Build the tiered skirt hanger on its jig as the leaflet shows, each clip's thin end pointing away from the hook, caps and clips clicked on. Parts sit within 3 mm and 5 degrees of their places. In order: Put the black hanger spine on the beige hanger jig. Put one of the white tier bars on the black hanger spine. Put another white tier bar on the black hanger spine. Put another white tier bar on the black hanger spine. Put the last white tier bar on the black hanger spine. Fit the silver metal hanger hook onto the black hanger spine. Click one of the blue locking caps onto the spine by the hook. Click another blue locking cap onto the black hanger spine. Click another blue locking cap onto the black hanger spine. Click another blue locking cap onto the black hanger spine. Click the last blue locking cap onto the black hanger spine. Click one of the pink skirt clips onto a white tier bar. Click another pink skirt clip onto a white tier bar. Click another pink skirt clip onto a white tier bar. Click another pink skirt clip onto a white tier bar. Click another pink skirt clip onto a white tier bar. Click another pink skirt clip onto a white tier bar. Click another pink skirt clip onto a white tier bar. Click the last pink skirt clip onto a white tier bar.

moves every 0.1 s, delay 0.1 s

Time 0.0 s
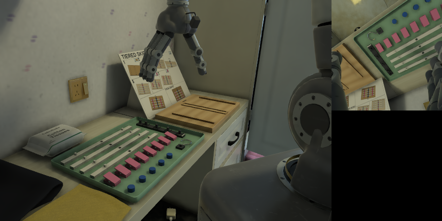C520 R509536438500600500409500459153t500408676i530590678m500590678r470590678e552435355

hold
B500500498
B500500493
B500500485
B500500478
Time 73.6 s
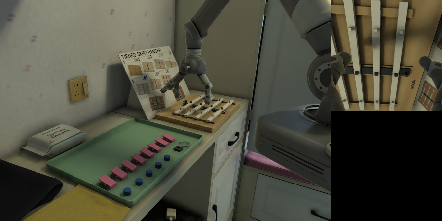C520 R530580517500600500414500551121t500425676i530625657m500569678r470625657e569454449

R490500450t500507500m500489500
R490500450t500508500m500489500
R490501450t500508500m500488500
R490501451t500509500m500488500
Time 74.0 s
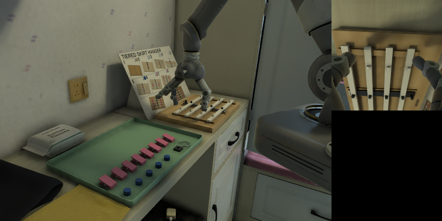C520 R524581492500600500414500551097t500433676i530625657m500554678r470625657e570445434

R489500451t500509500m500488500
R489500450t500509500m500488500
R490500450t500509500m500488500
R490501450500501500500t500509500m500488500
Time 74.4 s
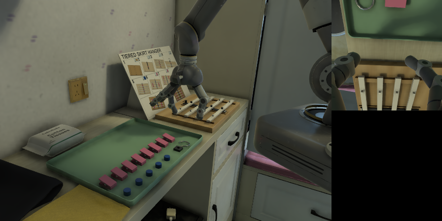C520 R520581472500600500414500551077t500442676i530625657m500542678r470625657e570442426

R490501450t500509500m500488500
R490502450t500511500m500487500
R490505453t500511500m500488500
R492509462t500512500m500494500
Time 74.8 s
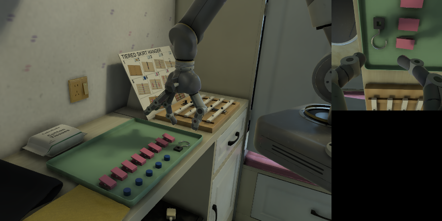C520 R515582447500600501415500552049t500454676i530625657m500525678r470625657e571438415

R495512473t500512500m500495500
R497512486t500513500
R499510495t500513500
R500506499t500513500
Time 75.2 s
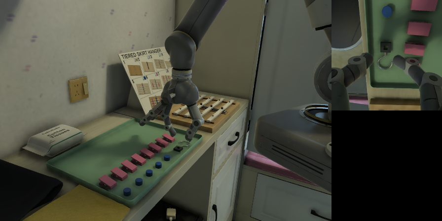C520 R514587440500600500415500552030t500467676i530625657m500521678r470625657e568439414

Rt500504499i500499500m500494498r500499501
Rt500510496i500497503m500483493r500496503
Rt500504499i500500499m500497499r500499500
R500502500t500504500m500500501r500501499
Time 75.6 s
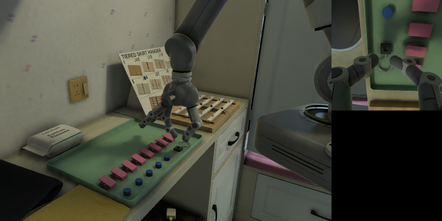C520 R514588440500600500415500552010t500477674i530624658m500510674r470622659e567439414

R500511500m500503504
R500519500500499501500t500503501
R499517500t500504501m500497501
R500510500m500495500
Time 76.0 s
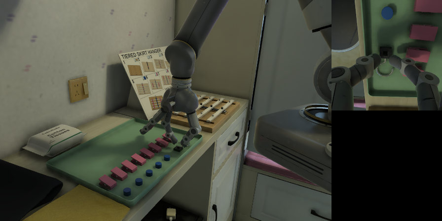C520 R513593440499600500414500551012t500479676i530619662m500514678r470625657e564441416

R500504500500500500500t500505500m500494500
Rt500505500m500494500
Rt500506500
Rt500505500
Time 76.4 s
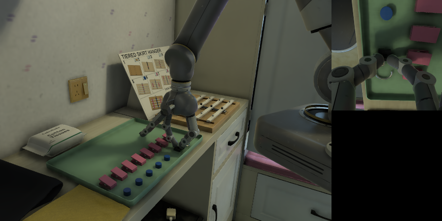C520 R513595440499600500414499551002t500484676i530619662m500509679r470625657e562442417

Rt500505500m500498499
Rt500502499m500495498
Rt500505498i500502498m500490496r500496504
Rt500505497i500497502m500488495r500493506
R501499499i500494505r500493506
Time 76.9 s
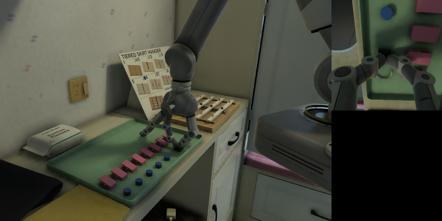C520 R513595440499600500414499551000t500486676i530618663m500509679r470623658e562442417

R501494500i500494504r500492506
R501484502i500496502r500492506
R501476505500498500500i500497502r500492506
R502473514500492500500i500493504r500492505
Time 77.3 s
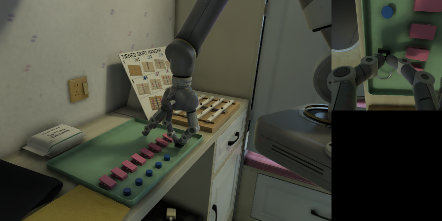C520 R514588440499600500413499550000t500485676i530609669m500509679r470613667e567440415

R503476525500486500500i500492505r500492505
R504483533500483500500i500494503r500493504
R504490537500482499500i500495502r500492504
R504496538500482499500
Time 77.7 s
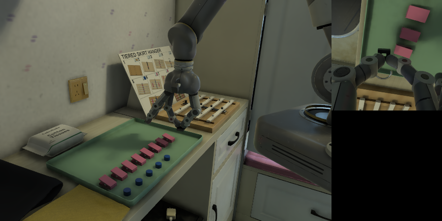C520 R515581452499600500405499530001t500485676i530602673m500509679r470605672e572438417

R505499539500483500500i500495502r500494503
R506499539500483500500i500494503r500494503
R505500538500483500500
R504500539501483500500
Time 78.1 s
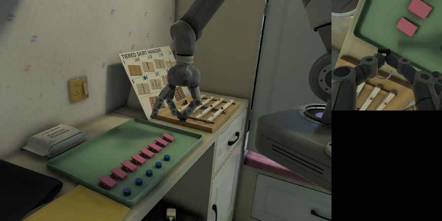C520 R517580469499600499400500503001t500485676i530597675m500509679r470597675e572441425

R505500539501483500500
R505500539501482500500
R505500539501482500500
R505500538500483500500
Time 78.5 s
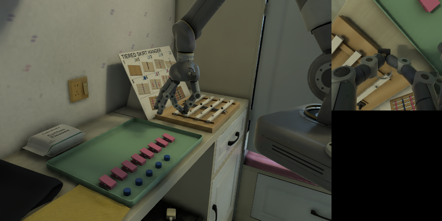C520 R519580489500600500404500472001t500485676i530594677m500509679r470595676e573446437

R505500538500483500500
R505500539501483500500
R505500539501483500500e500513520
R505500539501483500500e500514520
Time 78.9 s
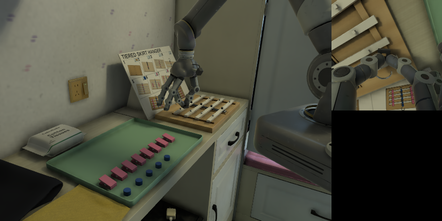C520 R521580504500600499413500451001t500485676i530594677m500509679r470595676e573450445

R505500539501483500500e502515522
R505500538500482500500e503516523
R505500538500482500500e503518522
R505501539501483500500e503519522
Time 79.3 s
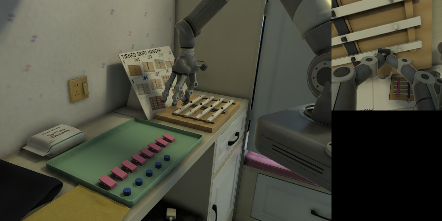C520 R524580524501600499433500426001t500485676i530594677m500509679r470595676e574459457

R505501538501484500500e503520522
R504503535501487501500e501520520
R503505529501492501500
R502507518
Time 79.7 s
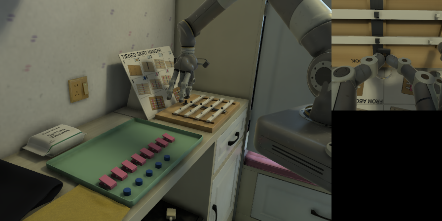C520 R526581538500600499448500415001t500485676i530594677m500509679r470595676e575466465

R501507507
R501505502501500500500
hold
hold
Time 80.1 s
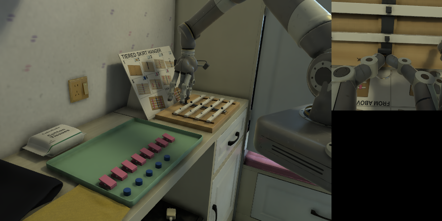C520 R526584541500600500449500414001t500485676i530594677m500509679r470595676e575470468

R499499499500500500500
hold
hold
R500500498500499503500
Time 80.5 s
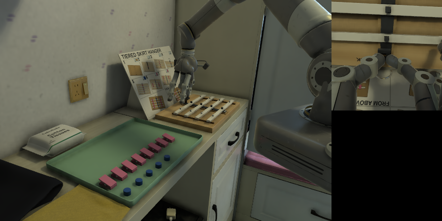C520 R526583541500600500449500414001t500485676i530594677m500509679r470595676e575470468

R499500497500498506500
hold
hold
hold
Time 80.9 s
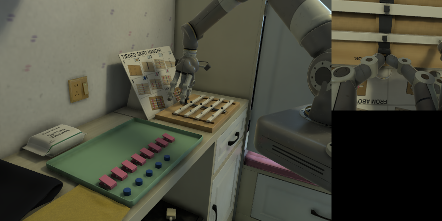C520 R526583540495600500451498413001t500485676i530594677m500509679r470595676e578468468

hold
hold
hold
R500501500499500500500
R501503500498500498500
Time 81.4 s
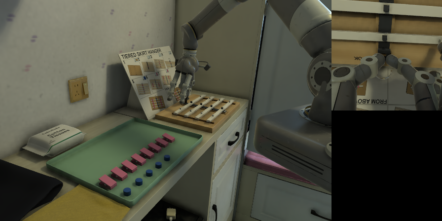C520 R525583540495600500451497413001t500485676i530594677m500509679r470595676e578469468

R501504500
hold
R500501500500500499500
R500502500
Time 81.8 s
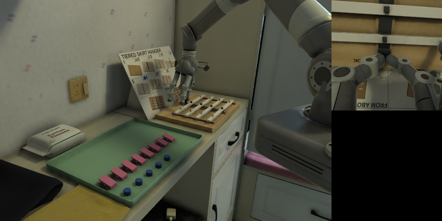C520 R526585540497600498450497413001t500485676i530594677m500509679r470595676e576470469

R500504500
R500504500
R500504500
R500504500
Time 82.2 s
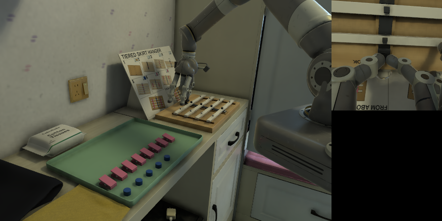C520 R526586540498600498450497413001t500485676i530594677m500509679r470595676e576471469

R500503500
hold
hold
hold
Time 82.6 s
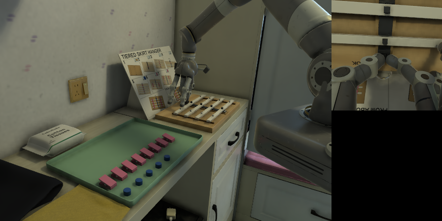C520 R526587540498600498450497413001t500485676i530594677m500509679r470595676e576471469

Rt500503498i500508496m500495497r500507496
Rt500498499i500519490m500504498r500517491
Rt500494499i500528482m500510499r500521487
Rt500493500i500522484m500511500r500519487
Rr500514490
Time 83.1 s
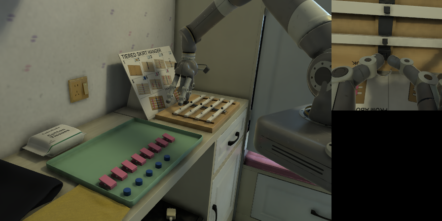C520 R526587540498600498450497413012t500481675i530618663m500516677r470614665e576471469

Rt500497501i500505496r500510492
Ri500505496
R500499500
R500498500i500504496
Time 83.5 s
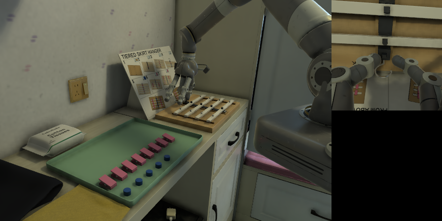C520 R526587540498600498450497413019t500478676i530622660m500520678r470624658e576471469

R500495499
R498489492
R495485483
R491488468
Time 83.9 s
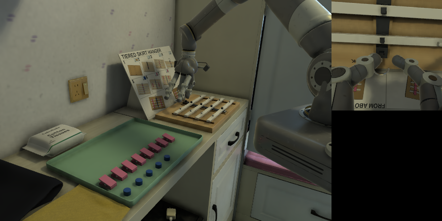C520 R525583537497600498450497413019t500478676i530624657m500520678r470624657e576467466

R487493455
R485497450
R485499449
R486500449
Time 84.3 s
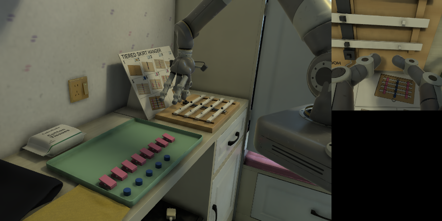C520 R518581515497600499450498413019t500478676i530624657m500520678r470624657e575457455

R485500448
R485500448
R485500449
R486500449500501499500
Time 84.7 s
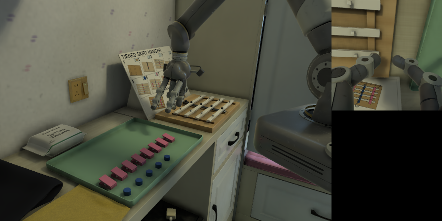C520 R513581495498600499450498413019t500478676i530624657m500520678r470624657e574451447

R486499449
R485499449
R485500449
R485500449
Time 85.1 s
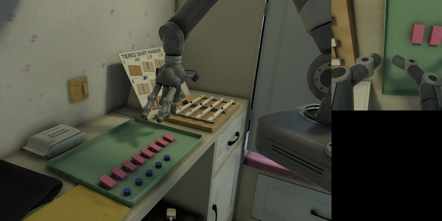C520 R505581469498600500449499414019t500478676i530624657m500520678r470624657e570445435

R485500449
R485500450
R485500450
R486500449
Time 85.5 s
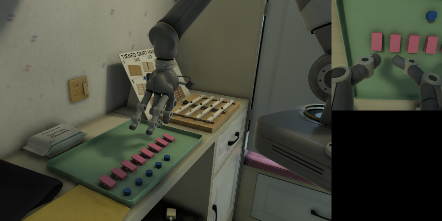C520 R498581446499600499449499414019t500478676i530624657m500520678r470624657e567443426

R486499449
R485499449500500499500
R485500449
R485501449
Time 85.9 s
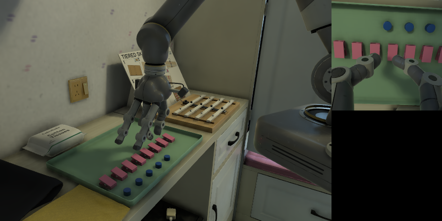C520 R492581423500600500449500414019t500478676i530624657m500520678r470624657e563443418

R486500450
R486499449
R485500449
R485502449
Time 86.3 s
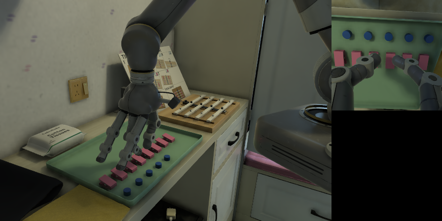C520 R485581400500600500449500414019t500478676i530624657m500520678r470624657e557444411

R486503451
R488505460
R492509471
R496511484
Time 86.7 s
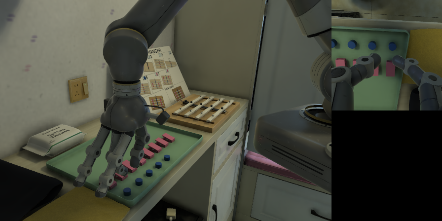C520 R480583383500600500449500414019t500478676i530624657m500520678r470624657e551447406

R498510494
R500505499499500500500
R500501501
hold
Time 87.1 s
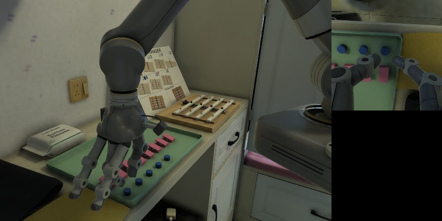C520 R480587381500600499449499414019t500478676i530624657m500520678r470624657e547449405

hold
R500511500t500505500m500496500e494504495
R499520501501500500500t500506500m500495500e488508495
R499518501t500506500
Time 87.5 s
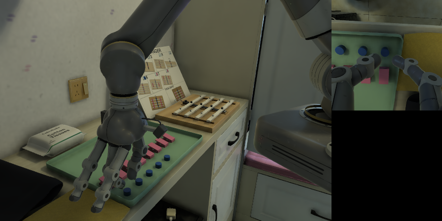C520 R480590381500600499449500414016t500479676i530624657m500518678r470624657e546450404

R500511500t500506500m500495500
Rt500506500m500495500
R501501500t500506500m500495500
Rt500506500m500495500
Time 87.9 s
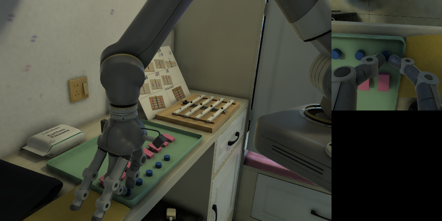C520 R479594381500600500449500414003t500486676i530624657m500513678r470624657e542452403

Rm500495500
Rt500504498i500499501m500495498
Rt500507497i500495505m500490496r500495504
Rt500510496i500493506m500486494r500493506
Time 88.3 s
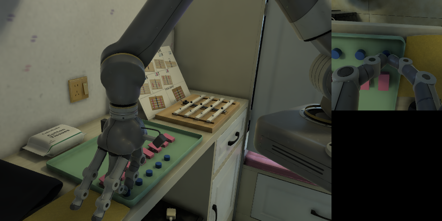C520 R479594381500600500449500414000t500490676i530624658m500510678r470624658e543452403

Ri500493506r500493506
Rt500508497i500492506r500492506
Ri500492506r500492506
R500498500i500492506r500492506
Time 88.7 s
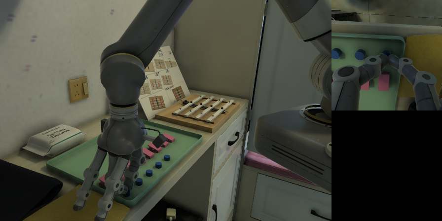C520 R479594381500600500449500414000t500491676i530614665m500510679r470614665e543452403

R500494501i500492505r500492505
R500484502i500492505r500492505
R502476505i500493504r500492505
R506472518i500493504r500492504
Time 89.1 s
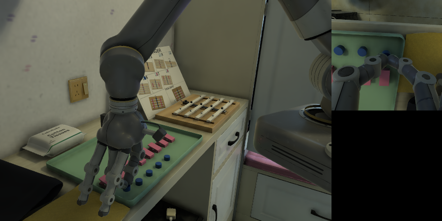C520 R480587382500600500449500414000t500491676i530605671m500510679r470605672e547449404

R510473533
R513481544i500495502r500496502
R515491547i500496502r500495502
R514498548
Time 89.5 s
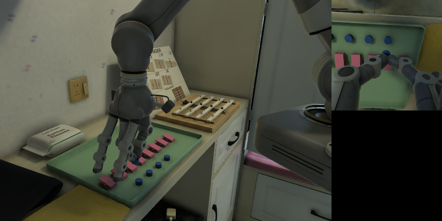C520 R484579397499600500449500414000t500491676i530599674m500510679r470599674e556444408

R514500549i500496502
R515500550
R515499550
R514500549
